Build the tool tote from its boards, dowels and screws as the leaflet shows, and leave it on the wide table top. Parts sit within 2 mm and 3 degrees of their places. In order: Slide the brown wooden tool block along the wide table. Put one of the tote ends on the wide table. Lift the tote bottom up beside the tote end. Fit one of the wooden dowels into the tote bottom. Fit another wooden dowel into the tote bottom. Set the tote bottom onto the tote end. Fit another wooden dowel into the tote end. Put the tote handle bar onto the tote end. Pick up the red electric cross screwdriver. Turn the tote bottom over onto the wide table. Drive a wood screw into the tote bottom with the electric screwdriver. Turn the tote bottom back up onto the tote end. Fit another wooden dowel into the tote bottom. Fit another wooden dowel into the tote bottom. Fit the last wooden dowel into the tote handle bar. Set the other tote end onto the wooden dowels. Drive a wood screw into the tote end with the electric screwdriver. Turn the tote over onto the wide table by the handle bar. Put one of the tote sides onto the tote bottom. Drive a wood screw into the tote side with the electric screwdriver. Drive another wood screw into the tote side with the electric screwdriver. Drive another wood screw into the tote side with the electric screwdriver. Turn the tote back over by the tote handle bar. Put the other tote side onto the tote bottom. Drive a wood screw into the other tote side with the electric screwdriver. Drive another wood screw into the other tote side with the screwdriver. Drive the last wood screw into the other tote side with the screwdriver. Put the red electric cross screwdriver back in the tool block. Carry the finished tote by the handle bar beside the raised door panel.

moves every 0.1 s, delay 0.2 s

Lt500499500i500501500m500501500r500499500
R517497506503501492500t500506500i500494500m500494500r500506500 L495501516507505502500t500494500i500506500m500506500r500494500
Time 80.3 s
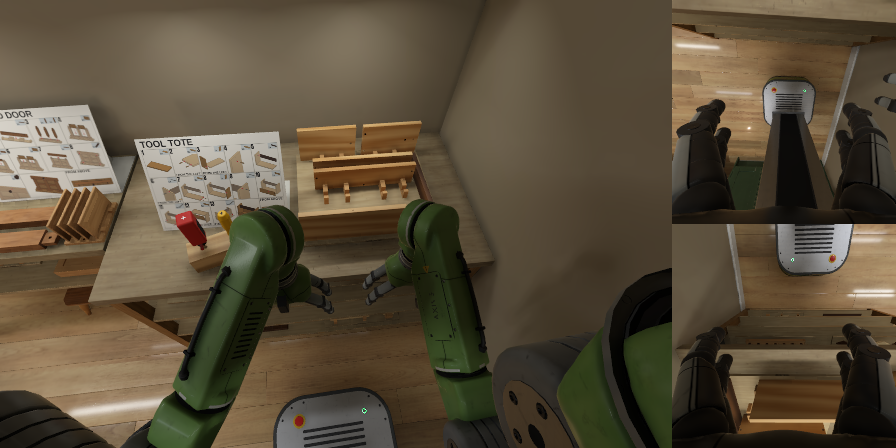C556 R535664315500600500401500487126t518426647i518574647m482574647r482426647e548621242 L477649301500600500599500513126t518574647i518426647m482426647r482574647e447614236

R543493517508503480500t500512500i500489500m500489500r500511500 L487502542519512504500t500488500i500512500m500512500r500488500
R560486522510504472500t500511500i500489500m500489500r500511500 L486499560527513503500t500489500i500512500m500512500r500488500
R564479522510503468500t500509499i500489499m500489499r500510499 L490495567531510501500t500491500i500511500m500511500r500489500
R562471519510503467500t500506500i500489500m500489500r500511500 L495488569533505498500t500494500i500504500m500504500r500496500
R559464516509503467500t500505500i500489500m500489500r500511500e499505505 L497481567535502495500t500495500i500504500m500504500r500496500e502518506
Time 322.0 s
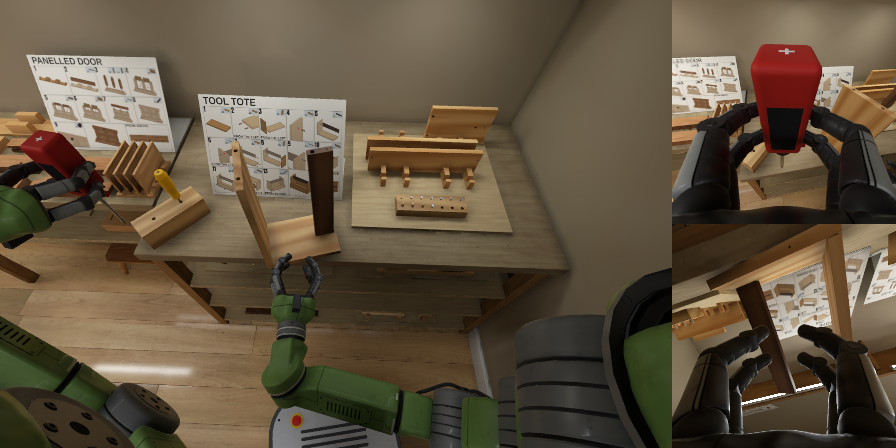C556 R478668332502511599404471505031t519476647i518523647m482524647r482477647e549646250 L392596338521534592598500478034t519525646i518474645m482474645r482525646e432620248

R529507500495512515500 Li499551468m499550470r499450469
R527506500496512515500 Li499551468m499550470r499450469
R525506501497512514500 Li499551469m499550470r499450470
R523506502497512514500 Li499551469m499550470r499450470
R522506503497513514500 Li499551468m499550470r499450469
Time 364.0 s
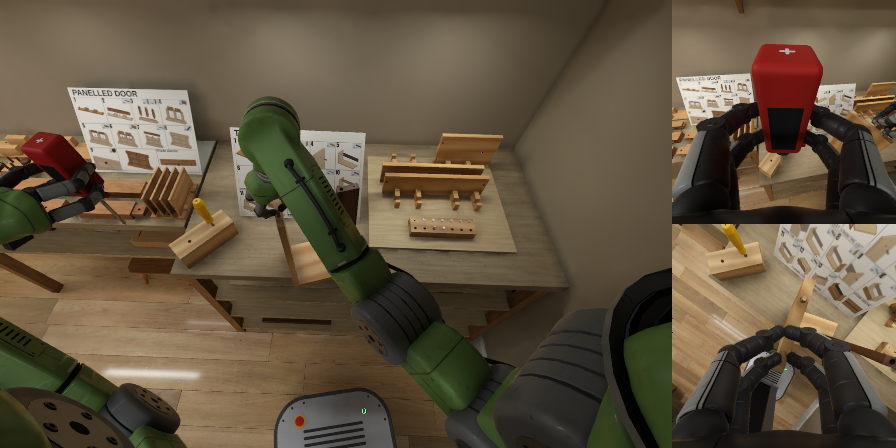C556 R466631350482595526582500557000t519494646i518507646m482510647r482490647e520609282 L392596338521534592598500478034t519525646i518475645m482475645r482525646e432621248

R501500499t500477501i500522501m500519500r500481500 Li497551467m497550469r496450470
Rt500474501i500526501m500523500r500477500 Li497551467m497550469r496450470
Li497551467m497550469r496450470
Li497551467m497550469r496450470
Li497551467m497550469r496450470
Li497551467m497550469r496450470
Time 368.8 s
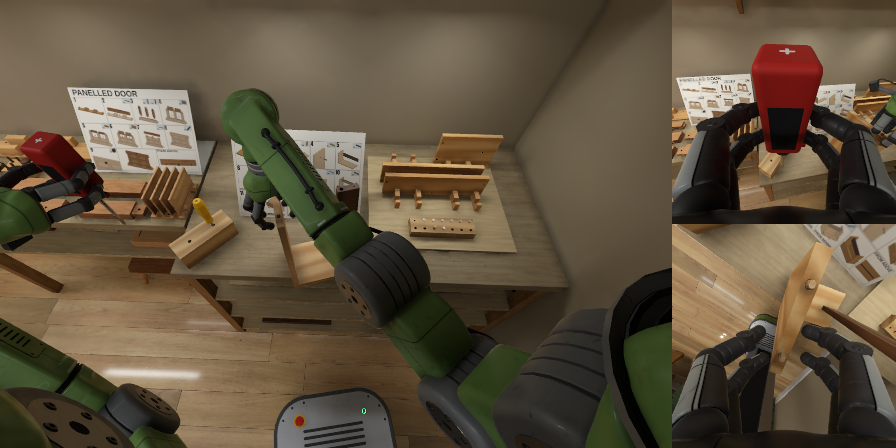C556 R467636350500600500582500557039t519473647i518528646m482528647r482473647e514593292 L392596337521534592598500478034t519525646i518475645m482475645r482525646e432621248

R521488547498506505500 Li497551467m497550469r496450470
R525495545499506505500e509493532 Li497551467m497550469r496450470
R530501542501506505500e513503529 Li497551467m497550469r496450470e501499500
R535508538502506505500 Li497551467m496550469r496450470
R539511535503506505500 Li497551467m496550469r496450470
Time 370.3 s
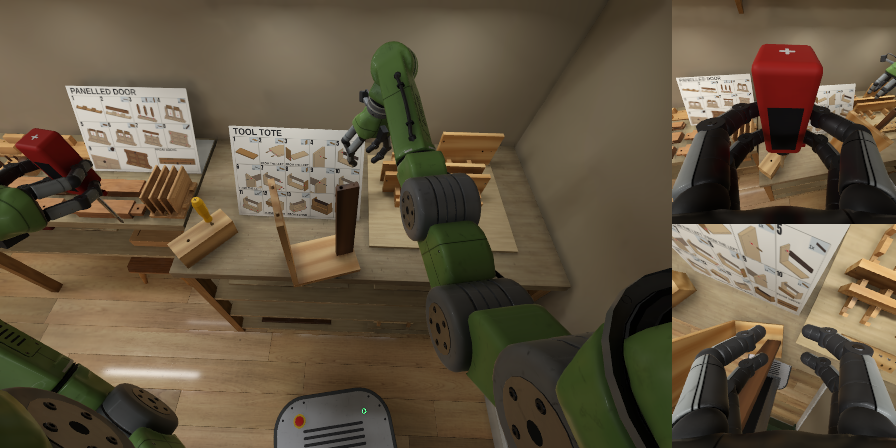C556 R520645400483598508593514533039t519473647i518528646m482528647r482472647e539595318 L392595337521534592598500478034t519525646i518475645m482475645r482525646e432619247

R547531499505503499500 Li497551467m496550469r496450470
R545531498505503499500 Li497551467m496550469r496450470
R544532495505504499500 Li497551467m496550469r496450470
R541534491505503498500 Li497551467m496550469r496450470
R539536487504503497500 Li497551467m496550469r496450470
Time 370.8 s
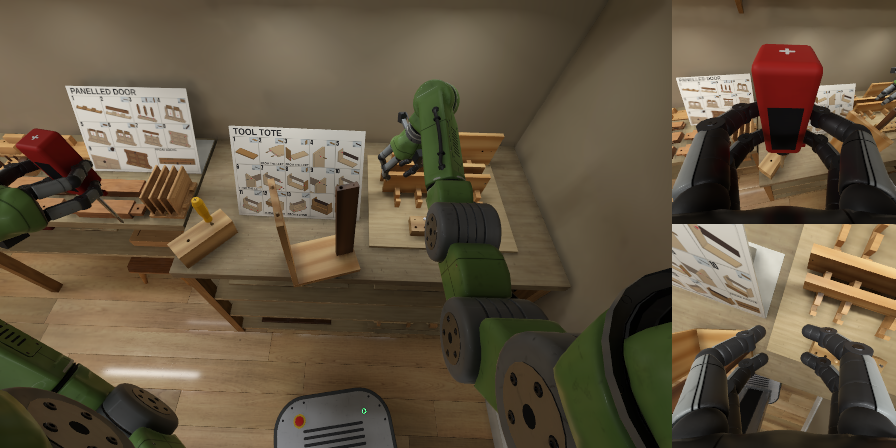C556 R544662402484597517595511528039t519473647i518528646m482528647r482472647e550606314 L392595337521534592598500478034t519525646i518475645m482475645r482525646e432619247

R537538484504503497500 Li497551467m496550469r496450470
R534537483504502497500 Li497551467m496550469r496450470
R531535483503502497500 Li497551467m496550469r496450470
R527529485503502498500 Li497551467m496550469r496450470
R524526487503502498500 Li497551467m496550469r496450470
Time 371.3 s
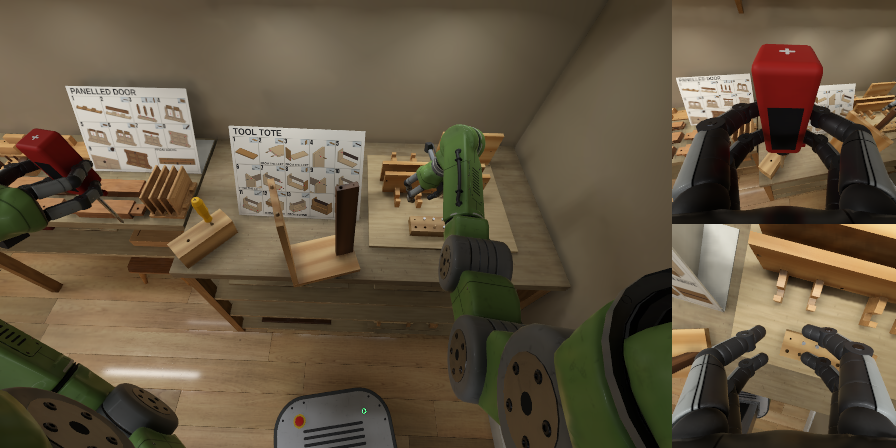C556 R565682396489596525597505524039t519473647i518528646m482528647r482472647e557619304 L392595337521534592598500478034t519525646i518475645m482475645r482525646e432619247

R520522489 Li497551467m496550469r496450470
R517519491502501498500 Li497551467m496550469r496450470
R514515492 Li497551467m496550469r496450470
R510510493501501499500 Li497551467m496550469r496450470
R506506495501501499500 Li497551467m496550469r496450470
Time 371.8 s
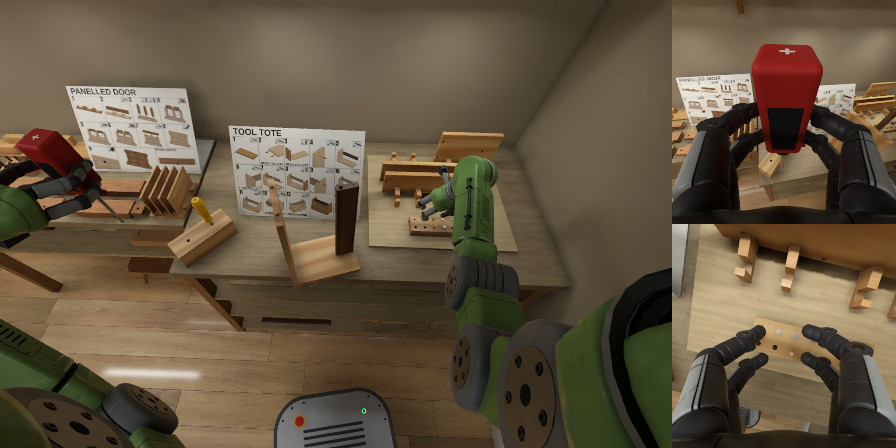C556 R577695390492596529598501521039t519473647i518528646m482528647r482472647e560625298 L392595337521534592598500478034t519525646i518475645m482475645r482525646e432619247

Li497551467m496550469r496450470
Li497551467m496550469r496450470
Li497551467m496550469r496450470
Li497551467m496550469r496450470
Li497551467m496550469r496450470
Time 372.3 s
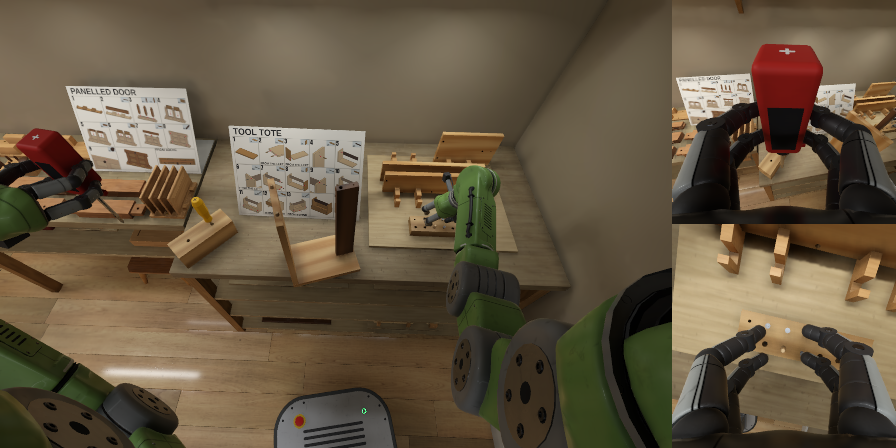C556 R579699388494595530598500520039t519473647i518528646m482528647r482472647e561626297 L392595337521534592598500478034t519525646i518475645m482475645r482525646e432619247

Li497551467m496550469r496450470
Li497551467m496550469r496450470
Li496551467m496550469r496450470
R499499499 Li496551467m496550469r496450470
Li496551467m496550469r496450470
Li496551467m496550469r496450470
Li496551467m496550469r496450470
Li496551467m496550469r496450470
Rt500503500i500498500m500498500r500503500 Li496551467m496550469r496450470
R500500500t500509500i500492500m500492500r500509500 Li496551467m496550469r496450470
R500501500t500512500i500488500m500488500r500512500 Li496551467m496550469r496450470
R500502500t500506500i500489500m500489500r500506500 Li496551467m496550469r496450470
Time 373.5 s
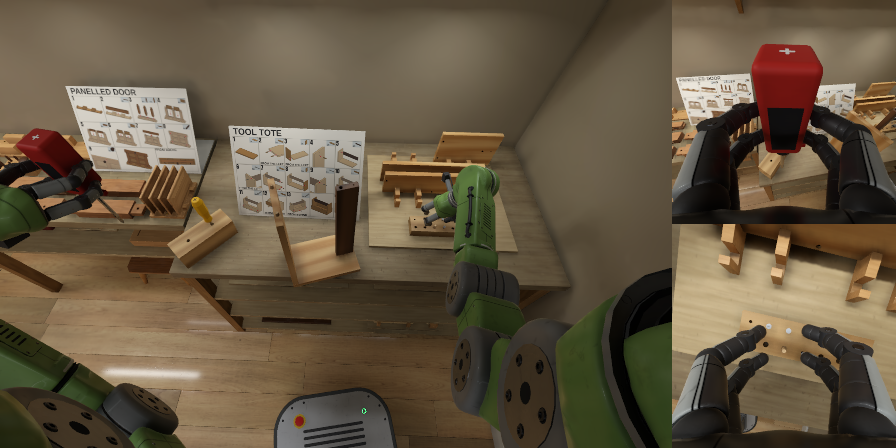C556 R579699389494595530598500520037t519474647i518527646m482527647r482473647e561626297 L392595337521534592598500478034t519525646i518475645m482475645r482525646e432619247

R500502499t500505500i500495500m500495500r500506500 Li496551467m496550469r496450470
R500502499t500503499i500497499m500497499r500504499 Li496551467m496550469r496450470
R500502499t500510497i500489496m500489496r500514495 Li496551467m496550469r496450470
R500502500t500501500i500499500m500499500r500501500 Li496551467m496550469r496450470
R500502500501499500500t500498501i500501501m500501501 Li496551467m496550469r496450470
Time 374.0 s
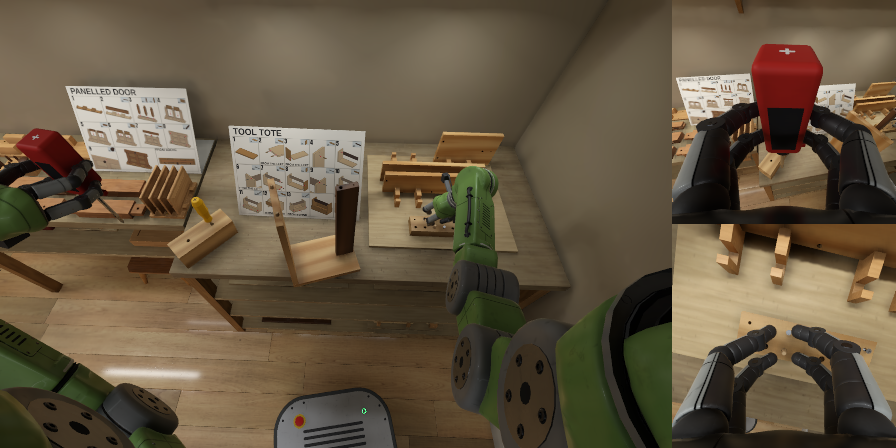C556 R579700389494595530598500520015t519485646i518516646m482516646r482485647e561626297 L392595337521534592598500478034t519525646i518475645m482475645r482525646e432619247

R500502500 Li496551467m496550469r496450470
R500503499 Li496551467m496550469r496450470
R500507499 Li496551467m496550469r496450470
R500510499 Li496551467m496550469r496450470
R500509499 Li496551467m496550469r496450470
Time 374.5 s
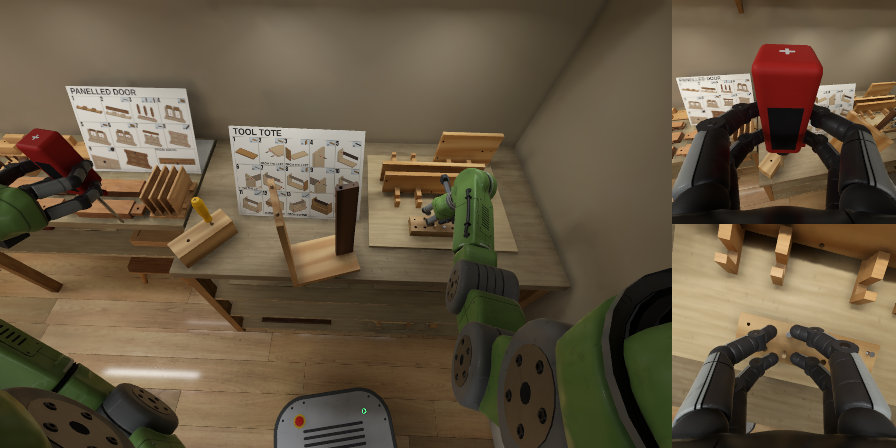C556 R579702389494595530598500521014t519485647i518515646m482515646r482485647e561626298 L392595337521534592598500478034t519525646i518475645m482475645r482525646e432619247

R500507499 Li496551467m496550469r496450470
Li496551467m496550469r496450470
Li496551467m496550469r496450470
Li496551467m496550469r496450470
Li496551467m496550469r496450470
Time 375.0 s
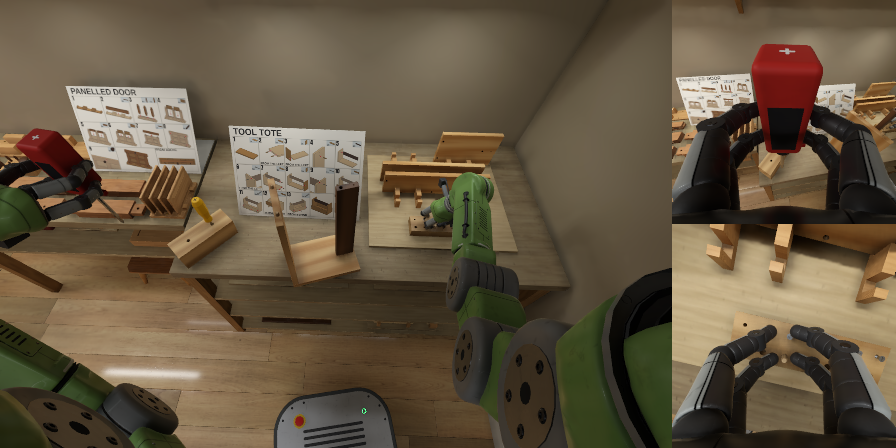C556 R579705390494595530598500521014t519485647i518515646m482515646r482485646e561626299 L392595338521534592598500478034t519525646i518475645m482475645r482525646e432619248

Li496551467m496550469r496450470
Li496551467m496550469r496450470
Li496551467m496550469r496450470
Li496551467m496550469r496450470
Li496551467m496550469r496450470
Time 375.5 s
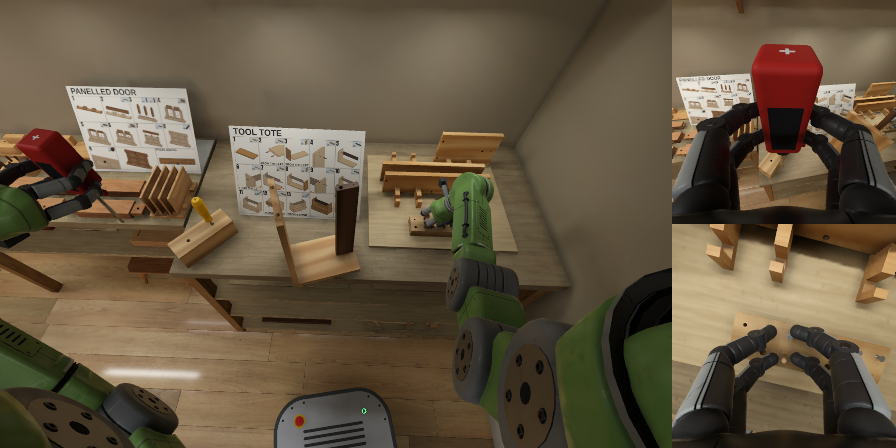C556 R579705390494595530598500521014t519485647i518515646m482515646r482485646e561626299 L392595338521534592598500478034t519525646i518475645m482475645r482525646e432619248

Li496551467m496550469r496450470
Li496551467m496550469r496450470
Li496551467m496550469r496450470
Li496551467m496550469r496450470
Li496551467m496550469r496450470
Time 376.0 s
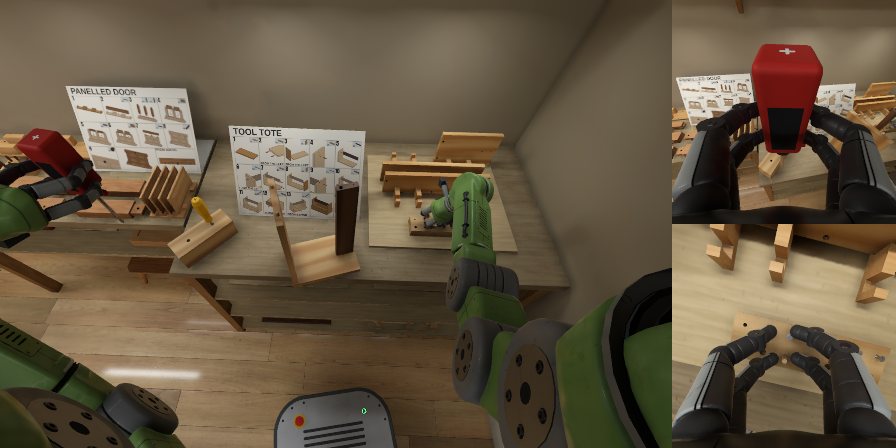C556 R579705390494595530598500521014t519485647i518515646m482515646r482485646e561626299 L392595338521534592598500478034t519525646i518475645m482475645r482525646e432619248

Rt500503499i500498500m500498500r500502500 Li496551467m496550469r496450470
R501500498500501501500t500506500i500496500m500495500r500505500 Li496551467m496550469r496450470
Ri500495500 Li496551467m496550469r496450470
Rt500504500i500495500m500495500r500505500 Li496551467m496550469r496450470
R500500498t500505500i500495500m500495500r500505500 Li496551467m496550469r496450470
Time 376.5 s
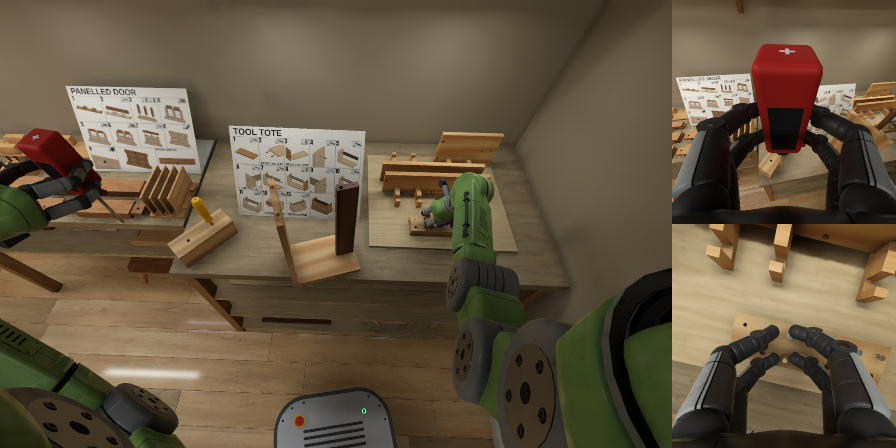C556 R579705390493595530598500520008t519489647i518513646m482513646r482488647e561626299 L392595338521534592598500478034t519525646i518475645m482475645r482525646e432619248

Rt500505500i500495500m500499500r500501500 Li496551467m496550469r496450470
Ri500495500m500500499 Li496551467m496550469r496450470
Rt500502499i500497499m500495498r500505498 Li496551467m496550469r496450470
Rt500502498i500495498m500493498r500507498 Li496551467m496550469r496450470
Ri500496497r500507498 Li496551467m496550469r496450470
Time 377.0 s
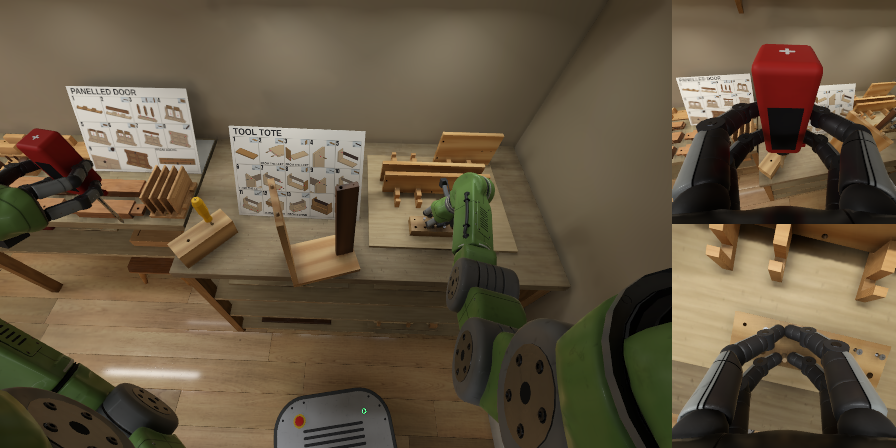C556 R579705389493595530598500520000t519494647i518508647m482511647r482490647e561626299 L392595338521534592598500478034t519525646i518475645m482475645r482525646e432619248

Li496551467m496550469r496450470
Li496551467m496550469r496450470
R500496499 Li496551467m496550469r496450470
R500491498 Li496551467m496550469r496450470
R500486499500499499500 Li496551467m496550469r496450470
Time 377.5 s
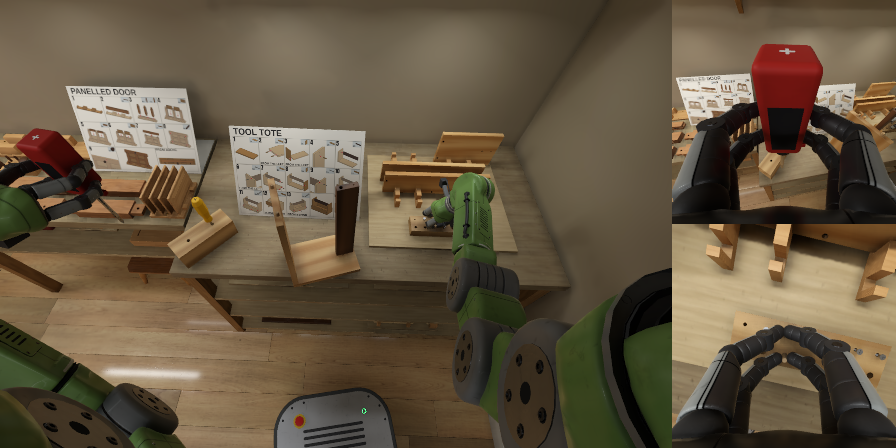C556 R579705389493595530598501520000t519494646i518507646m482510647r482490647e561626299 L392595338521534592598500478034t519525646i518475645m482475645r482525646e432619248

R500484498 Li496551467m496550469r496450470
R498477499500498500500 Li496551467m496550469r496450470
R494470498500497500500 Li496551467m496550469r496450470
R486460496500494500500 Li496551467m496550469r496450470
R479453493499491500500 Li496551467m496550469r496450470
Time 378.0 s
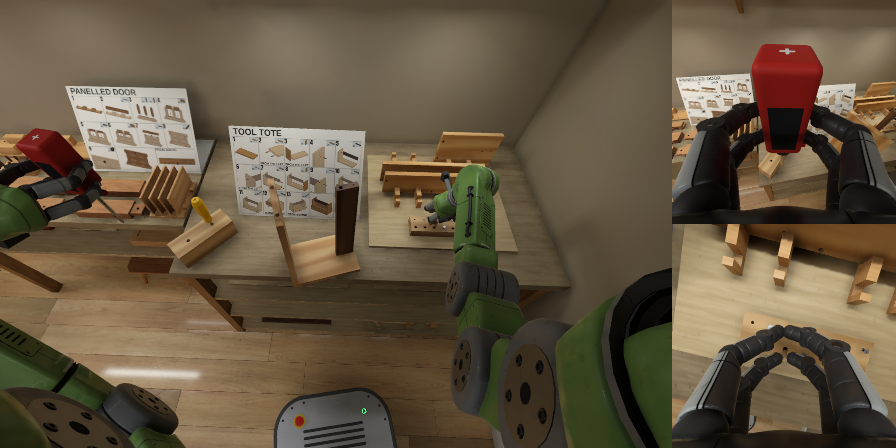C556 R578696389493595530597500522000t519494646i518507646m482510647r482490647e560626297 L392595337521534592598500478034t519525646i518475645m482475645r482525646e432619247

R475452492499489501500 Li496551467m496550469r496450470
R475453492499488501500 Li496551467m496550469r496450470
R476455493499488501500 Li496551467m496550469r496450470
R476455493500489500500 Li496551467m496550469r496450470
R476455493499489500500 Li496551467m496550469r496450470
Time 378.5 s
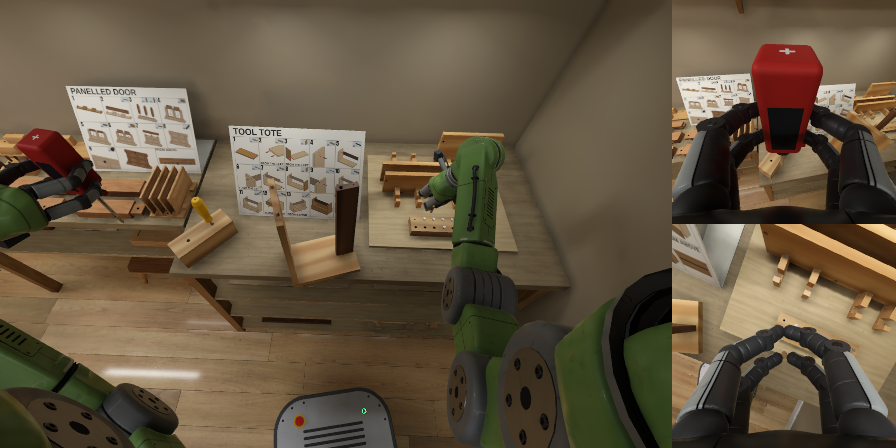C556 R567673386488595529592500539000t519494646i518507646m482510647r482490647e557623293 L392595338521534592598500478034t519525646i518475645m482475645r482525646e432619248

R475455492499488501500 Li496551467m496550469r496450470
R475456492499488501500 Li496551467m496550469r496450470
R473459492499488501500 Li496551467m496550469r496450470
R470461491499486501500 Li496551467m496550469r496450470
R468463490499484500500 Li496551467m496550469r496450470
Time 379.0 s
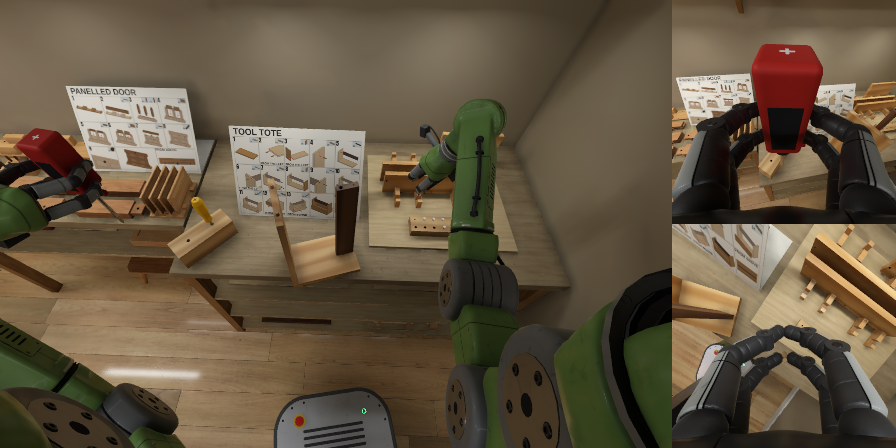C556 R554649382483595526582499557000t519494646i518507646m482510647r482490647e553615293 L392595338521534592598500478034t519525646i518475645m482475645r482525646e432619248

R466465490499484500500 Li496551467m496550469r496450470
R465467490499483501500 Li496551467m496550469r496450470
R466469489499483501500 Li496551467m496550469r496450470
R466471489500483501500e489483506 Li496551467m496550469r496450470
R466476489500484501500e489485506 Li496551467m496550469r496450470
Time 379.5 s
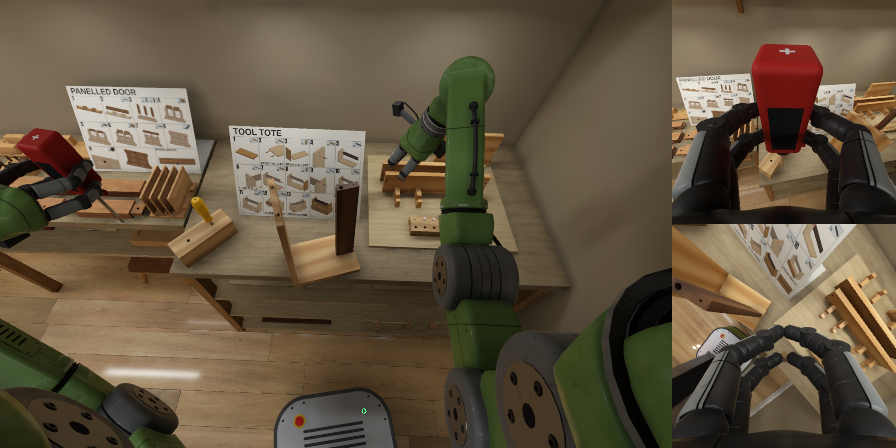C556 R536631377477595519563500578000t519494646i518507646m482510647r482490647e549605295 L392595338521534592598500478034t519525646i518475645m482475645r482525646e432619248

R465482490499484501500e488484504 Li496551467m496550469r496450470e499501501
R464489489499483500500 Li496551467m496550469r496450470
R463495488500483500500 Li496551467m496550469r496450470
R463498488500484501500 Li496551467m496550469r496450470
R464500488500484501500 Li496551467m496550469r496450470
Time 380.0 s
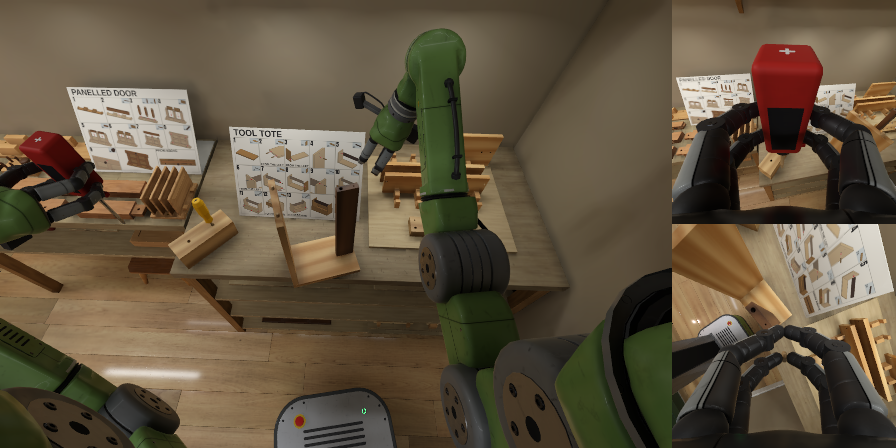C556 R517623372472595511537500593000t519494646i518507646m482510647r482490647e542598296 L392596338520534592598500478034t519525646i518475645m482475645r482525646e432620248

R467503489500484501500 Li496551467m496550469r496450470
R472506491500485500500 Li496551467m496550469r496450470
R483510494500490500500e493500501 Li496551467m496550469r496450470
R493513497e498502498 Li496551467m496550469r496450470
R499509498e500502498 Li496551467m496550469r496450470e500500500
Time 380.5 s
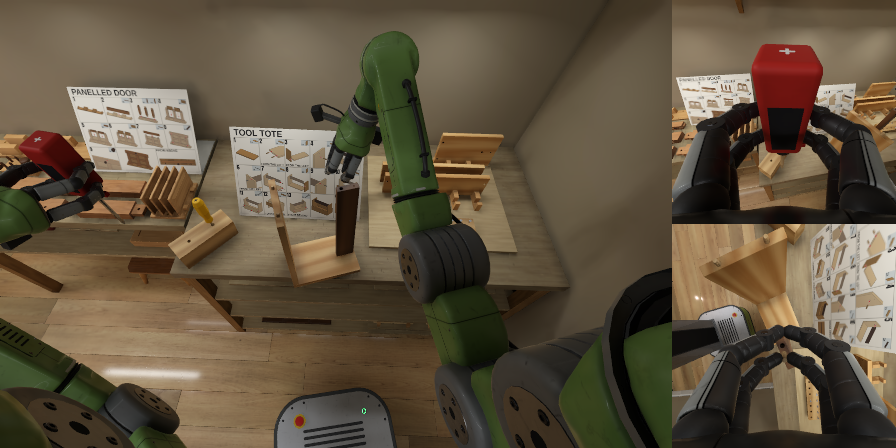C556 R499625367470595503509500600000t519494646i518507646m482510647r482490647e536596297 L392596337521534592598500478034t519525646i518475645m482475645r482525646e432620248

Li496551467m496550469r496450470
Li496551467m496550469r496450470
Li496551467m496550469r496450470
Li496551467m496550469r496450470
Li496551467m496550469r496450470
Li496551467m496550469r496450470
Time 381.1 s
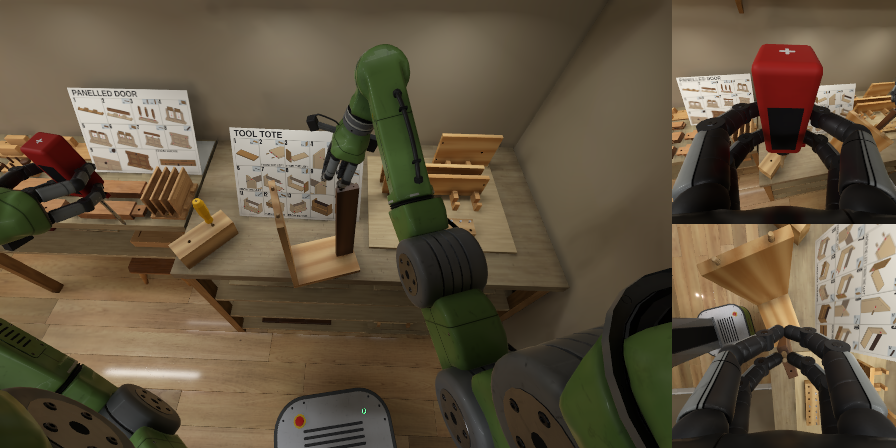C556 R498629367470595502508500600000t519494646i518507646m482510647r482490647e535598296 L392596337521534592598500478034t519525646i518475645m482475645r482525646e432620248

Li496551467m496550469r496450470
Li496551467m496550469r496450470
Li496551467m496550469r496450470
Li496551467m496550469r496450470
R502500498 Li496551467m496550469r496450470
Li496551467m496550469r496450470
Li496551467m496550469r496450470
Li496551467m496550469r496450470
Li496551467m496550469r496450470
R502499499 Li496551467m496550469r496450470
R502498499 Li496551467m496550469r496450470
R502497499 Li496551467m496550469r496450470
R502498499 Li496551467m496550469r496450470
Li496551467m496550469r496450470
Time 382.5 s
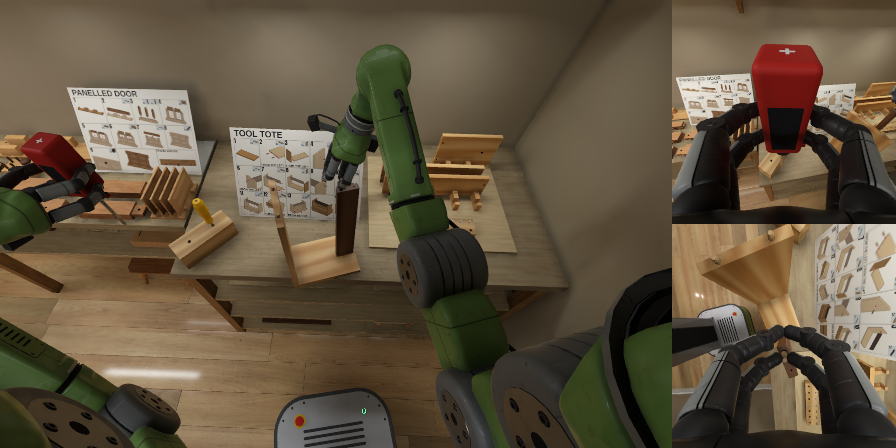C556 R498629367470595502508500600000t519494646i518507646m482510647r482490647e535598296 L392596337521534592598500478034t519525646i518475645m482475645r482525646e432620248

Li496551467m496550469r496450470
Li496551467m496550469r496450470
Li496551467m496550469r496450470
Li496551467m496550469r496450470
Li496551467m496550469r496450470
Li496551467m496550469r496450470
R501500499 Li496551467m496550469r496450470
R501502499 Li496551467m496550469r496450470
R501503498 Li496551467m496550469r496450470
R501504498 Li496551467m496550469r496450470
R501504499 Li496551467m496550469r496450470
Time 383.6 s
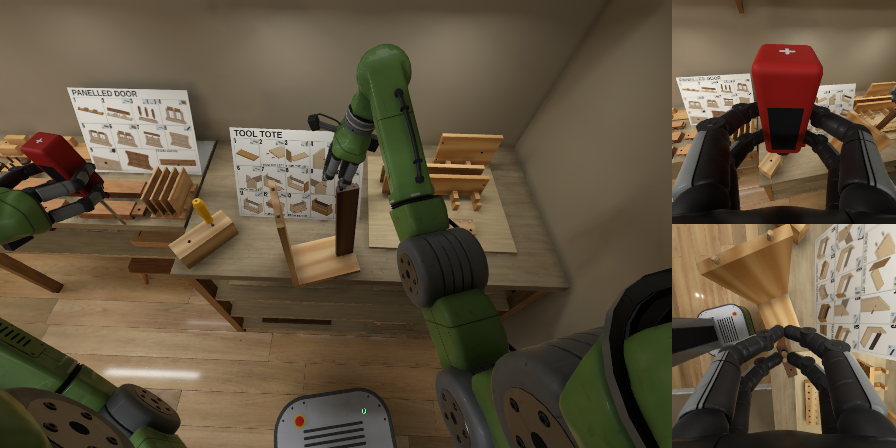C556 R499629367470595502508500600000t519494646i518507646m482510647r482490647e535598296 L392596337521534592598500478034t519525646i518475645m482475645r482525646e432620248

R501504499 Li496551467m496550469r496450470
Li496551467m496550469r496450470
Li496551467m496550469r496450470
R501501499 Li496551467m496550469r496450470
Li496551467m496550469r496450470
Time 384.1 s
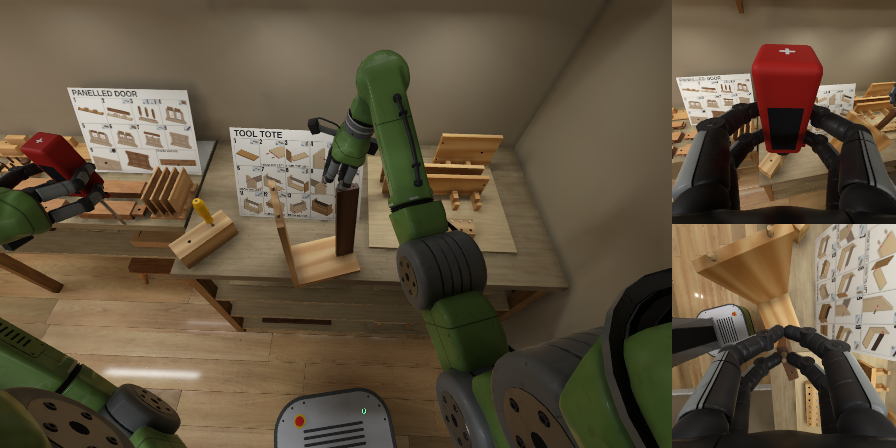C556 R498631367470595502508500600000t519494646i518507646m482510647r482490647e535599296 L392596338521534592598500478034t519525646i518475645m482475645r482525646e432620248

Li496551467m496550469r496450470
Rt500500499i500499499m500497498r500504498 Li496551467m496550469r496450470
Rt500489501i500510501m500508500r500493500 Li496551467m496550469r496450470
Rt500477501i500522501m500520500r500481500 Li496551467m496550469r496450470
Rt500474501i500526501m500523500r500477500 Li496551467m496550469r496450470
Ri500519500 Li496551467m496550469r496450470
Li496551467m496550469r496450470
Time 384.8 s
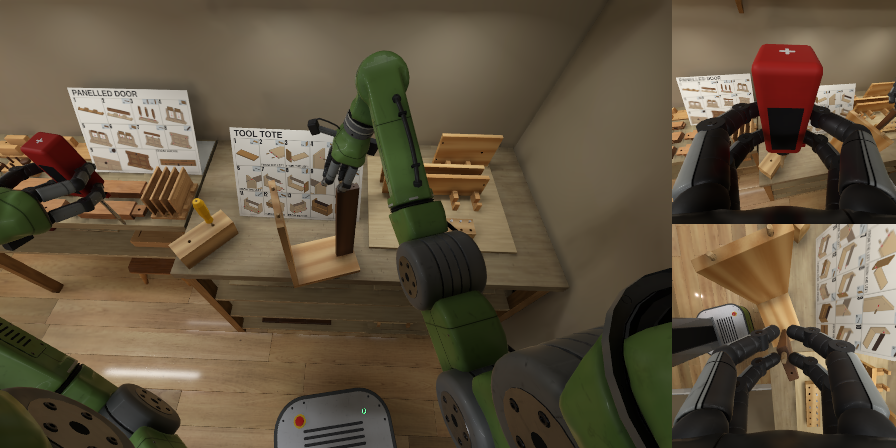C556 R498631367470595502508500600015t519484647i518515647m482516647r482484647e535599296 L392596338521534592598500478034t519525646i518475645m482475645r482525646e432620248

Li496551467m496550469r496450470
Li496551467m496550469r496450470
Li496551467m496550469r496450470
Li496551467m496550469r496450470
R501499499500500497500 Li496551467m496550469r496450470
R500500499499500490500 Li496551467m496550469r496450470
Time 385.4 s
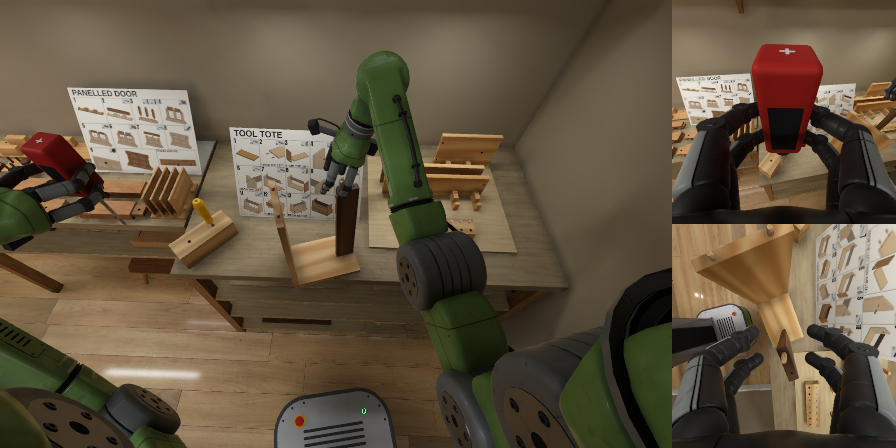C556 R498631367470595502508500600052t519466647i518534647m482534646r482466647e535599295 L392596337521534592598500478034t519525646i518475645m482475645r482525646e432620248

R498501499499500484500 Li496551467m496550469r496450470
R497501499499501482500 Li496551467m496550469r496450470
R498501499499501484500 Li496551467m496550469r496450470
R499502499499500489500 Li496551467m496550469r496450470
R501504498500500494500 Li496551467m496550469r496450470
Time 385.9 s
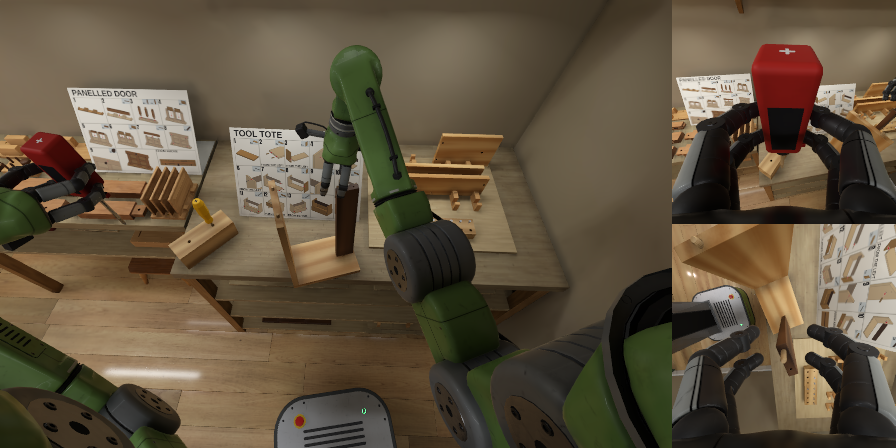C556 R498632367489599501509500600052t519466647i518534647m482534646r482466647e530595298 L392596337520534592598500478034t519525646i518475645m482475645r482525646e432620248

R503505498 Li496551467m496550469r496450470
R504507498 Li496551467m496550469r496450470
R505511498 Li496551467m496550469r496450470
R506516498 Li496551467m496550469r496450470
R506523498 Li496551467m496550469r496450470
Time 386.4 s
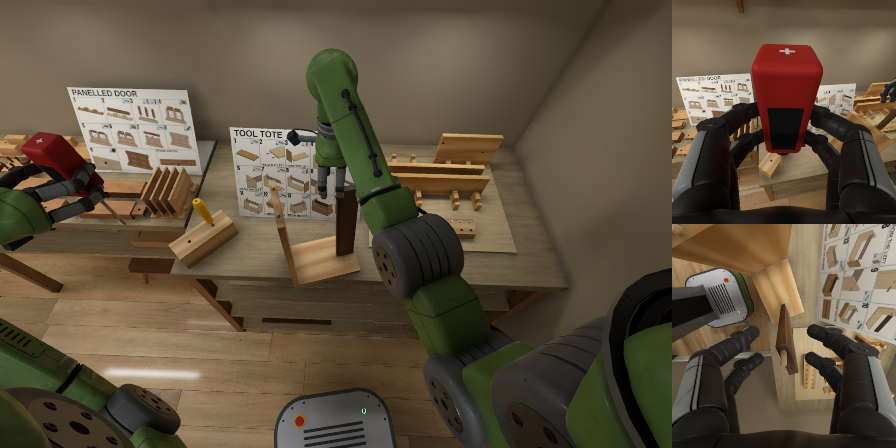C556 R498634367500600500509500600052t519466647i518534647m482534646r482466647e527595298 L392596337521534592598500478034t519525646i518475645m482475645r482525646e432620247

R506533499 Li496551467m496550469r496450470
R504543499e504519495 Li496551467m496550469r496450470e499501501
R503542498 Li496551467m496550469r496450470
R502531498 Li496551467m496550469r496450470
R501521499 Li496551467m496550469r496450470
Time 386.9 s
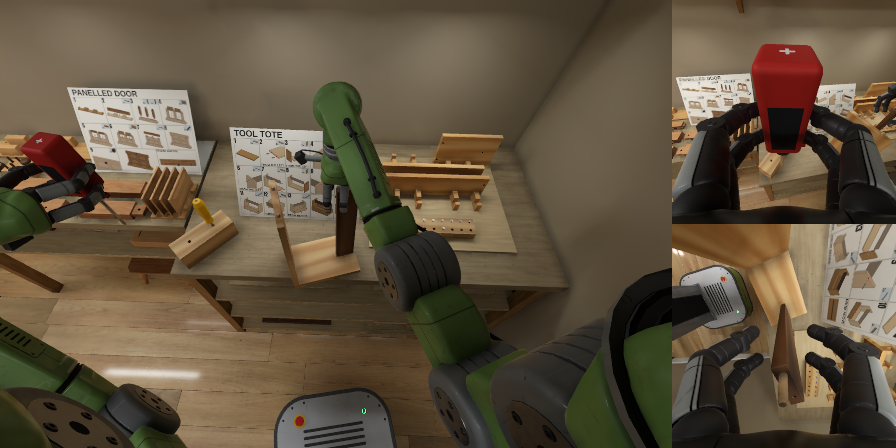C556 R500650367500600499509501600052t519466647i518534647m482534646r482466647e529603296 L392596337521534592598500478034t519525646i518475645m482475645r482525646e432621248

R501521498 Li496551467m496550469r496450470
R501525497 Li496551467m496550469r496450470
R502530497 Li496551467m496550469r496450470
R502531497 Li496551467m496550469r496450470
Li496551467m496550469r496450470
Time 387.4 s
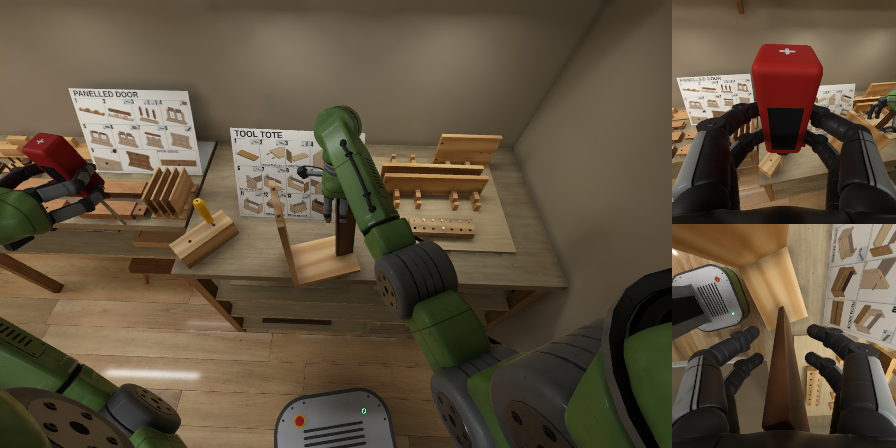C556 R500659368500600502509498600052t519466647i518534647m482534646r482466647e529608297 L392596338521534592598500478034t519525646i518475645m482475645r482525646e432621249

Li496551467m496550469r496450470
Li496551467m496550469r496450470
Li496551467m496550469r496450470
Li496551467m496550469r496450470
Li496551467m496550469r496450470
R502518496t500506500i500495500m500495500r500505500 Li496551467m496550469r496450470
R502505496 Li496551467m496550469r496450470
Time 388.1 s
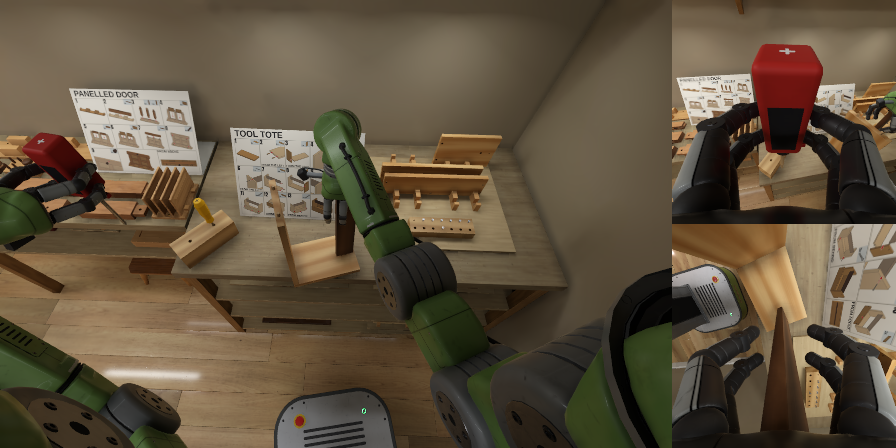C556 R500660369500600503509498600052t519466647i518534647m482534646r482466647e529609298 L392596338521534592598500478034t519525646i518475645m482475645r482525646e432621250

R502489497i500495500m500495500r500505500 Li496551467m496550469r496450470
R501472499t500505499i500494499m500494499r500507499 Li496551467m496550469r496450470
R501456499t500501500i500498500m500499500r500502500 Li496551467m496550469r496450470
R501447496 Li496551467m496550469r496450470
R504449496500498500500t500499500 Li496551467m496550469r496450470
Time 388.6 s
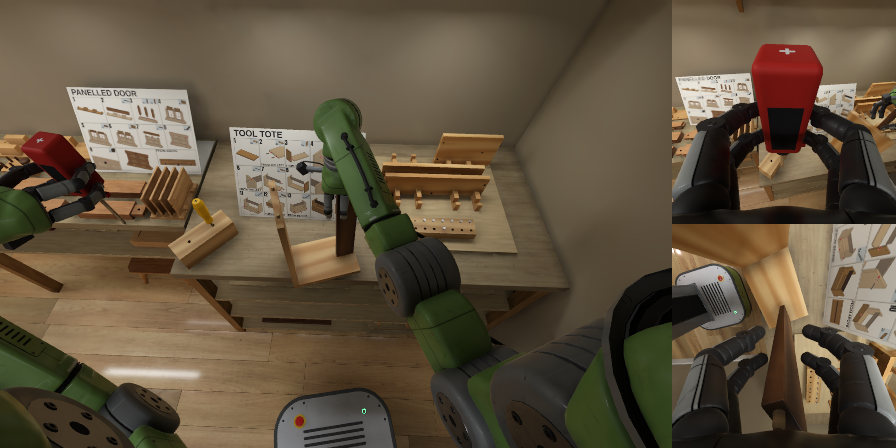C556 R501653366500600500509500600038t519473647i518527646m482527646r482473647e529605295 L392597338521535591598500478034t519525646i518475645m482475645r482525646e432621247

R508459498499496500500r500499500e500477507 Li496551467m496550469r496450470
R514471501499491500500 Li496551467m496550469r496450470
R521480503499486500500 Li496551467m496550469r496450470
R526486504500483499500 Li496551467m496550469r496450470
R529491502500482499500 Li496551467m496550469r496450470
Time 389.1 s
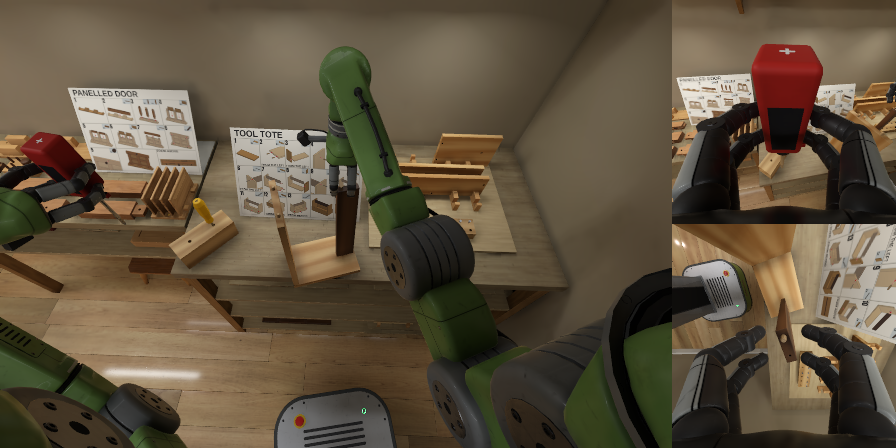C556 R504632367500600500499500600039t519472647i518528647m482528646r482472647e529593298 L392596338521534592598500478034t519525646i518475645m482475645r482525646e432621248

R530494501500482499500 Li496551467m496550469r496450470
R530495501500482499500 Li496551467m496550469r496450470
R529496502500482499500 Li496551467m496550469r496450470
R528497502499482500500 Li496551467m496550469r496450470
R528497502499481500500 Li496551467m496550469r496450470
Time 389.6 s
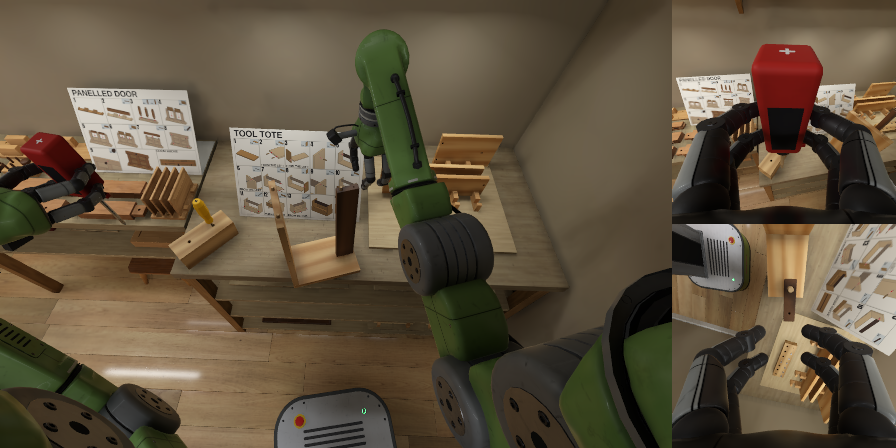C556 R519628369501600500467500594039t519472647i518528647m482528646r482472647e535591298 L392596337521534592598500478034t519525646i518475645m482475645r482525646e432621248

R528496503500481499500 Li496551467m496550469r496450470
R529496502500482499500 Li496551467m496550469r496450470
R528496501500482499500 Li496551467m496550469r496450470
R528496501500482499500 Li496551467m496550469r496450470
R528496502500482499500 Li496551467m496550469r496450470
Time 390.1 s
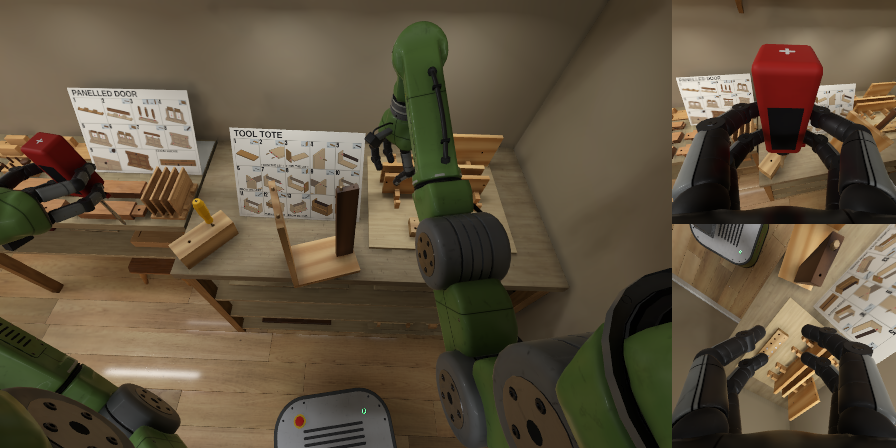C556 R534626370501600500437501577039t519472647i518528647m482528646r482472647e540591298 L392597337521534592598500478034t519525646i518475645m482475645r482525646e432621247

R528496502500482499500 Li496551467m496550469r496450470
R528496502500482499500 Li496551467m496550469r496450470
R528496502500482500500 Li496551467m496550469r496450470
R528496502500482500500 Li496551467m496550469r496450470
R528496502500481499500 Li496551467m496550469r496450470
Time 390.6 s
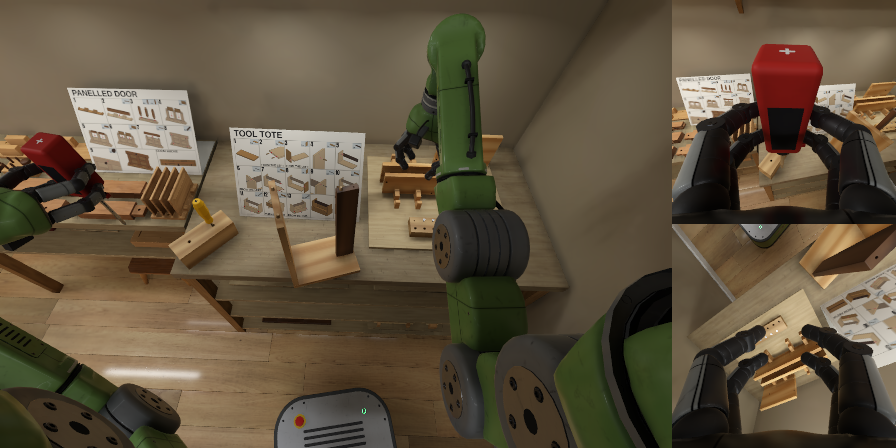C556 R548624372503600500415502552039t519472647i518528647m482528646r482472647e546590300 L392596337521534592598500478034t519525646i518475645m482475645r482525646e432621248

R528496502501481499500 Li496551467m496550469r496450470
R522497501501486499500 Li496551467m496550469r496450470
Li496551467m496550469r496450470
R502499499500499500500 Li496551467m496550469r496450470
R500499498 Li496551467m496550469r496450470
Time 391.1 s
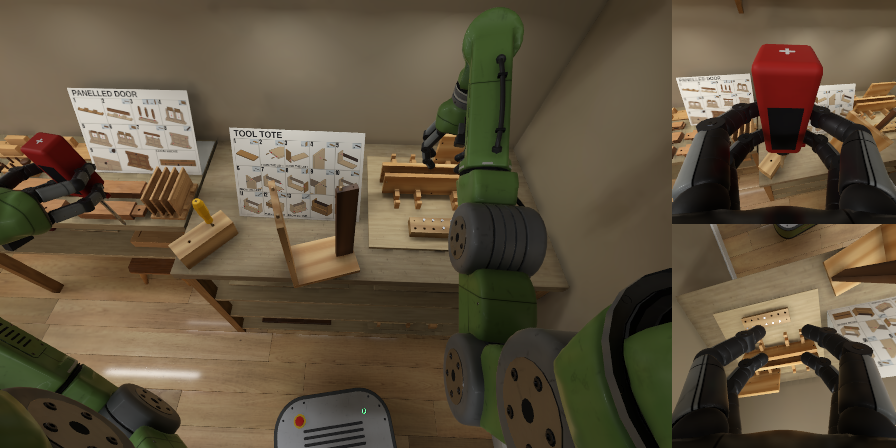C556 R561623373503600501403503525039t519472647i518528647m482528646r482472647e551589301 L392596337521534592598500478034t519525646i518475645m482475645r482525646e432621248

Li496551467m496550469r496450470
Li496551467m496550469r496450470
Li496551467m496550469r496450470
Li496551467m496550469r496450470
Li496551467m496550469r496450470 B499496505
Li496551467m496550469r496450470 B498489514
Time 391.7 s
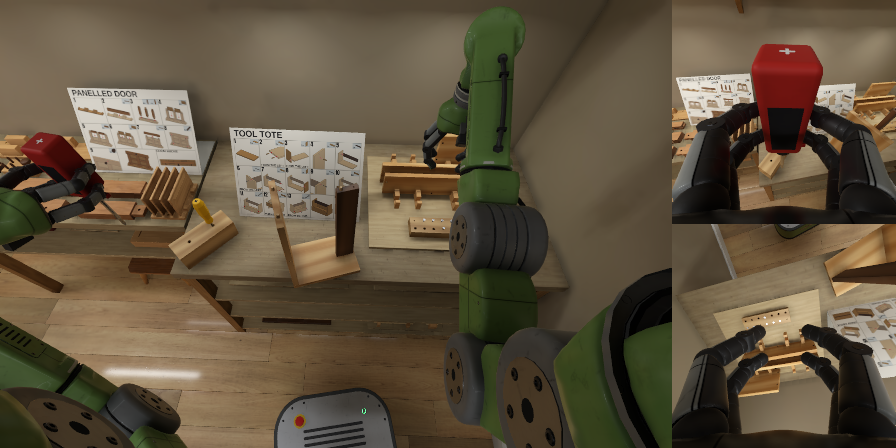C556 R561623373503600501403502524039t519472647i518528647m482528646r482472647e552589301 L392596337521534592598500478034t519525646i518475645m482475645r482525646e432621248

Li496551467m496550469r496450470 B497479525
Li496551467m496550469r496450470 B496471535
Li496551467m496550469r496450470 B495463545
Li496551467m496550469r496450470 B494456553
Li496551467m496550469r496450470 B494449561
